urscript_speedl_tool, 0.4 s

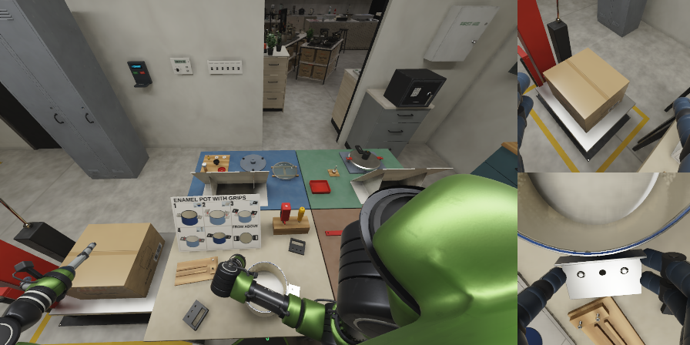R -84 858 238, -1 100 -1, -26 -1 -96, 67, tips 0 -43 145, 12 41 146, -12 41 146. L -580 582 197, -59 53 61, 71 0 70, 126, tips 0 75 145, 12 -74 147, -12 -74 147. Base. Camera 1848, 0 71 71, 100 0 0

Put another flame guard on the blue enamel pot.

speedl(in_tool([0.000, 0.002, 0.012, 0.00, 0.00, 0.00]), a=5) # right
rq_move(149) # right
set_thumb([0.000, 0.000, 0.000]) # right
set_index([0.000, 0.000, 0.000]) # right
set_middle([0.000, 0.000, 0.000]) # right
speedl(in_tool([0.000, 0.000, 0.000, 0.00, 0.00, 0.00]), a=5) # left
rq_move(0) # left
set_thumb([0.000, 0.000, 0.000]) # left
set_index([0.000, 0.000, 0.000]) # left
set_middle([0.000, 0.000, 0.000]) # left
set_base([0.000, 0.000, 0.000])
